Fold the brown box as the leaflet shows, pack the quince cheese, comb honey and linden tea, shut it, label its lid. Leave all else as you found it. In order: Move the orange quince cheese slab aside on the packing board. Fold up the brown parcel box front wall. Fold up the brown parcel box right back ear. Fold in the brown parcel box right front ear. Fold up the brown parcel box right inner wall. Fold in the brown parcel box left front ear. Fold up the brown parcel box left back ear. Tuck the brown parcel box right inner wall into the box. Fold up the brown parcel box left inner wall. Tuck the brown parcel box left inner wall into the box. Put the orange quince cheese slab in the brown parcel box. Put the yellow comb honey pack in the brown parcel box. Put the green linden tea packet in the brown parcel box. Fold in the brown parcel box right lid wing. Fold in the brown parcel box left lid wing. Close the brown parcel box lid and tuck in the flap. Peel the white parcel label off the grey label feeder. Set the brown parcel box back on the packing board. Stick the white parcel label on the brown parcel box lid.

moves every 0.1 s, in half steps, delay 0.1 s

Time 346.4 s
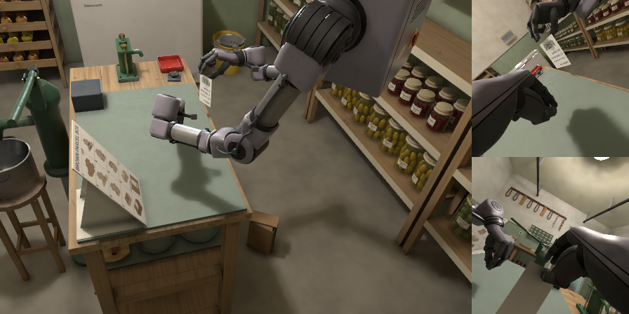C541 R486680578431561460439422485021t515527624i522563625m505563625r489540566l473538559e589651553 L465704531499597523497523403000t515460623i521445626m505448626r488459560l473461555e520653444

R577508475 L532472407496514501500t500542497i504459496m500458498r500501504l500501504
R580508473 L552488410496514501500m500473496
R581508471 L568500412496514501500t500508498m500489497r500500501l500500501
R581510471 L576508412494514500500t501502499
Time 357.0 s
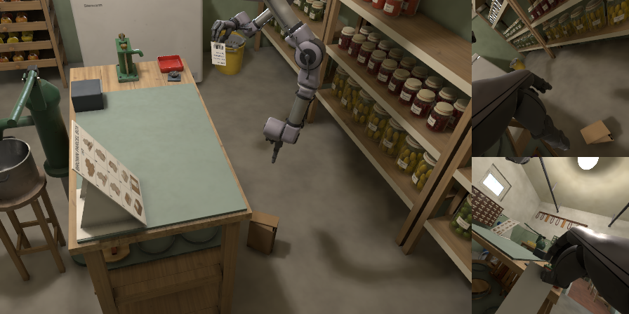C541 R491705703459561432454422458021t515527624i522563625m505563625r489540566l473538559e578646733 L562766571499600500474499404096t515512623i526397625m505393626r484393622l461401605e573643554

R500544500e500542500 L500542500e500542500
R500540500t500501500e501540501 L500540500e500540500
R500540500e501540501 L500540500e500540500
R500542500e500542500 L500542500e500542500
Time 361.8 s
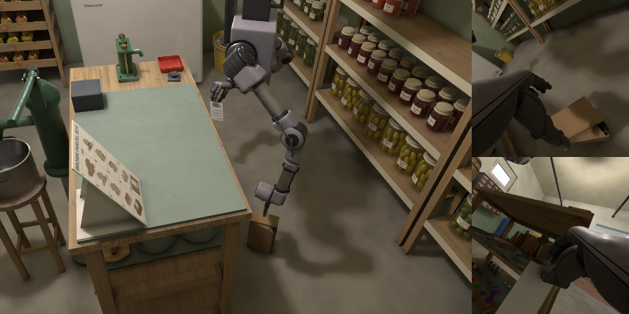C541 R491789703459561432454422458021t515527624i522563625m505563625r489540566l473538559e578731734 L562851571499600500474499404096t515512623i526396625m505393626r484393622l460399604e574728554

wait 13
Rt499499500
hold
hold
hold
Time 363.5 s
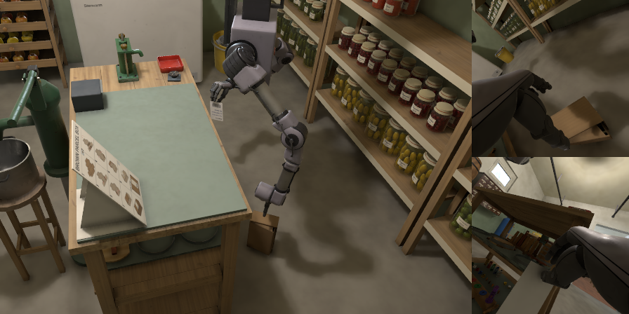C541 R491789703459561432454422458021t514527624i522563625m505563625r489540566l473538559e578731734 L562851571499600500474499404096t515512623i526396625m505393626r484393622l460399604e574728554

hold
Rt501500500
R500502500 L500502500
R500512500t501501500e501514501 L500514500e500514500
R500530500e501530501 L500530500e501530499
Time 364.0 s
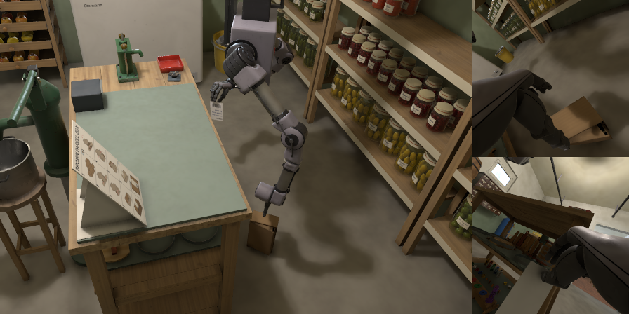C541 R491790703459561432454422458021t515527624i522563625m505563625r489540566l473538559e578731734 L562851571499600500474499404096t515512623i526396625m505393626r484393622l460399604e573728554

R500544500e500544500 L500542500e500542500
R500548500e499546499 L500548500e499546501
R500542500e500544500 L500544500e500544500
R500532500e501534504 L500532500e503534497
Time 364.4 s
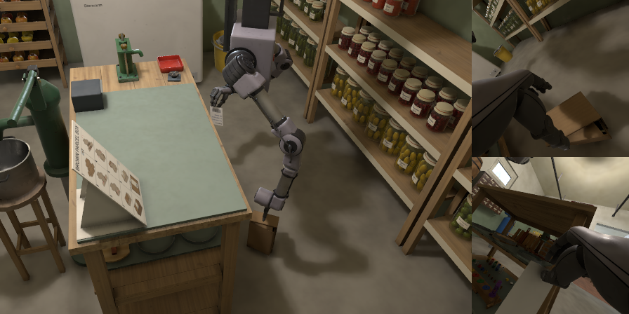C541 R491799703459561432454422458021t515528624i522563625m505563625r489540566l473538559e578739734 L562860571499600500474499404096t515512623i526396625m505393626r484393622l460399604e573736554

R500514500t500500501 L500514500
hold
hold
hold
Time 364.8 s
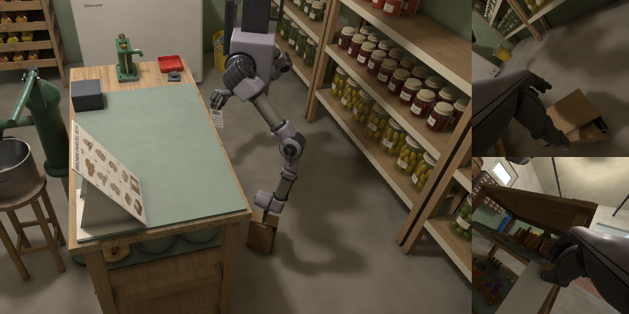C541 R491802703459561432454422458021t515528625i522563625m505563625r489540566l473538559e578743734 L562863571499600500474499404096t515512623i526396625m505393626r484393622l460399604e574740554

hold
Rt499499499 L500500500
hold
hold
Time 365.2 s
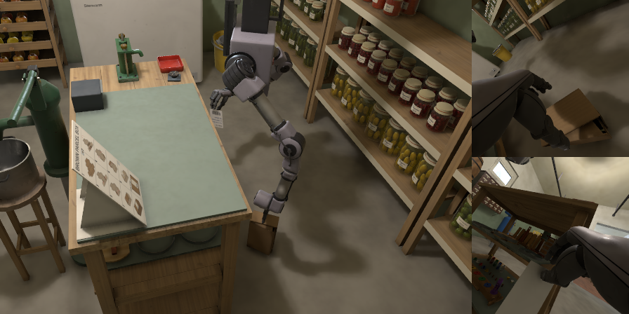C541 R491802703459561432454422458021t515527625i522563625m505563625r489540566l473538559e578743734 L562863571499600500474499404096t515512623i526396625m505393626r484393622l460399604e574740554

hold
hold
hold
Rt501500500
hold
